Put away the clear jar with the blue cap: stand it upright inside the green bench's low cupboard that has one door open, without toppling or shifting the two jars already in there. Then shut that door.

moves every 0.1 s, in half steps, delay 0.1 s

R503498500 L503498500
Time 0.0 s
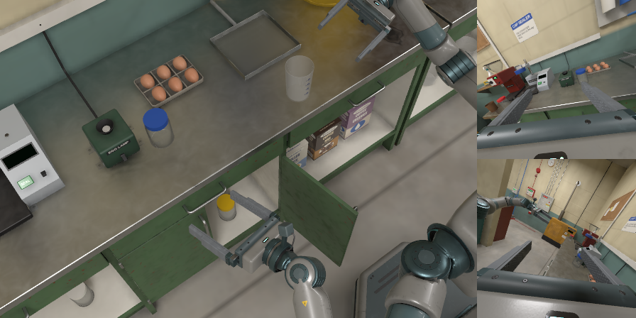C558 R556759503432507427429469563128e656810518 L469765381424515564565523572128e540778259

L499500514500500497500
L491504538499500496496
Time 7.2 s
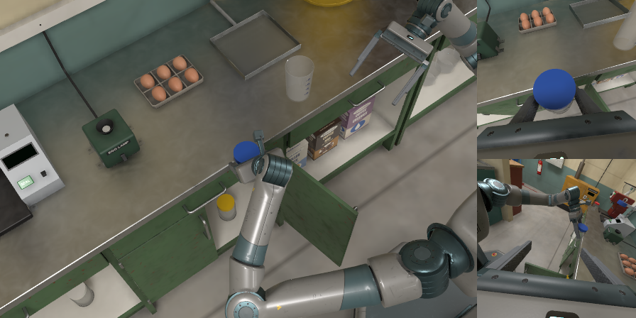C558 R576771469439552440423481561128e673798524 L489816443472576559591501542075e488806331

R518506476506502492500 L537578502499512499500
R517506480 L530562503500510500500
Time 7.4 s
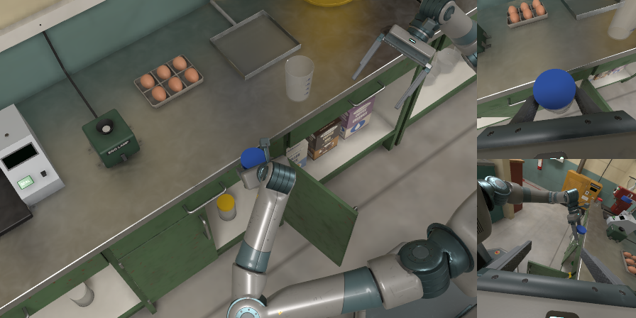C558 R578772467441555441423482561128e673796525 L493823443475577559592500538075e489808329

L518540503
R507500493501500499500
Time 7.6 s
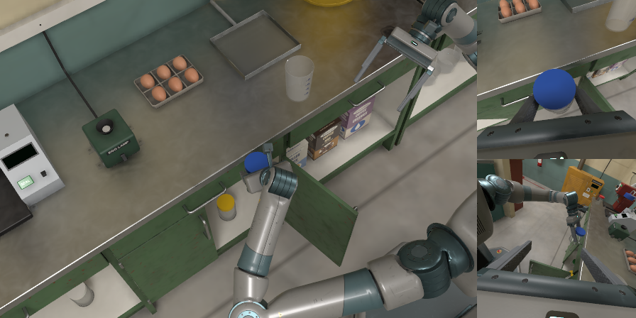C558 R579773465441557442423482561128e673796525 L495829443477577560593500536075e490810327

hold
hold
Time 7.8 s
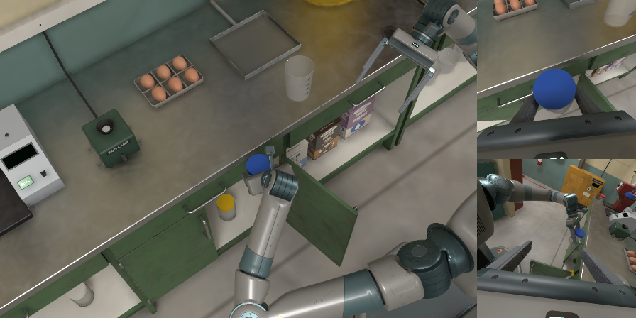C558 R579773465441557443423483561128e673795525 L496830443477577560594500535075e490810327

hold
hold
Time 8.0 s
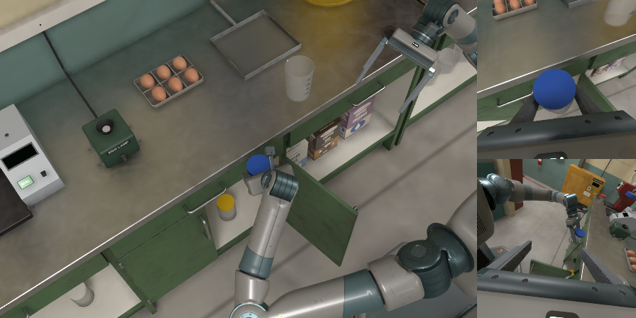C558 R579773465441557443423483561128e673795525 L496830443477577560594500535075e490810327

hold
R506498498
R506496498
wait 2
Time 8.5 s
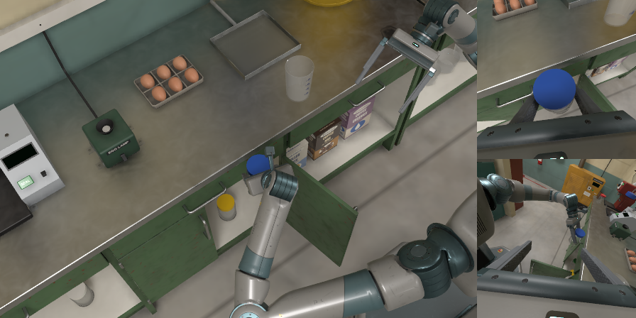C558 R579773464441557443423483561128e673795525 L496830443477577560594500535075e490810327

R504498499
hold
hold
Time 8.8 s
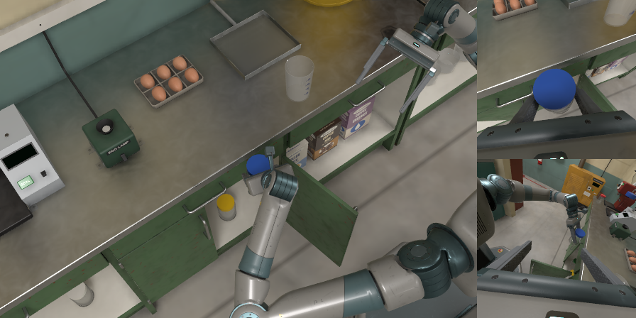C558 R580773464441557443423483561128e673795525 L496830443477577560594500535075e490810327

R503500500 L503500500
R503506500e497510500 L503504500e500510506
R503516500e497520500 L503514500e500520506
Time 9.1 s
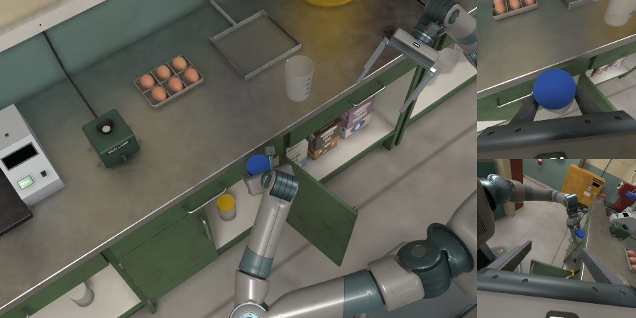C558 R580773464441557443423483561128e673795525 L496830444477577560594500535075e490810327

R503526500e497530500 L501524499e500532506
R504536499e499540499 L501536499e500542503
